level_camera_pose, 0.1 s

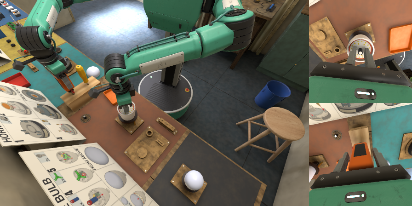R -382 499 441, 0 100 0, -77 1 64, 66. L -104 520 331, 0 100 0, -31 0 95, 22. Base. Camera 657, 3 83 56, 100 -3 0
R405625360500600500423501564066 L474630333500600500469500595022 B500500500

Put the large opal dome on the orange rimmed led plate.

R404623360 L474628333500600499469501595022
